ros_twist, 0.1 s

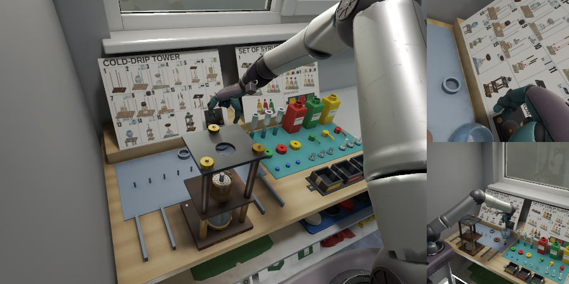R 692 -115 943, 1 2 -100, 70 72 2, 70, tips 15 4 124, 24 89 126, 6 90 125, -10 40 66, -22 39 60. Base. Camera 93 226 1383, 69 -36 -63, -41 -91 6

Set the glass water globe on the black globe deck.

twist: {linear: {x: 0.006, y: -0.006, z: -0.051}, angular: {x: 0.00, y: 0.00, z: 0.00}}
gripper: {position: 0.070}
thumb: {thumb_x: 0.000, thumb_y: 0.000, thumb_z: 0.000}
index: {index_x: 0.000, index_y: 0.000, index_z: 0.000}
middle: {middle_x: 0.000, middle_y: 0.000, middle_z: 0.000}
ring: {ring_x: 0.000, ring_y: 0.000, ring_z: 0.000}
little: {little_x: 0.000, little_y: 0.000, little_z: 0.000}
cmd_vel: {linear: {x: 0.000, y: 0.000}, angular: {z: 0.00}}
